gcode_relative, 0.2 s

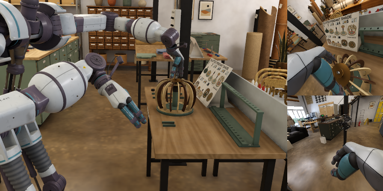R 607 -225 1063, 53 25 -81, 44 -90 0, 15, tips 21 40 154, 33 75 155, 9 75 155. L 646 607 1051, -5 -11 -99, -26 -96 12, 114, tips 23 12 152, 32 -125 155, 8 -120 155. Base. Camera 827 -1150 1437, -20 94 -29, 98 22 2

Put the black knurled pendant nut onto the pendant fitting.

T1 G91 G1 X0.0 Y0.0 Z0.0 A0.0 B0.0 C0.0 S14.3
T2 G91 G1 X0.0 Y0.0 Z0.0 A0.0 B0.0 C0.0 S119.0
T2 M100 (thumb) -0.9 0.6 -0.3
T2 M100 (index) 0.9 -1.9 -0.9
T2 M100 (middle) 0.5 -7.5 -0.7
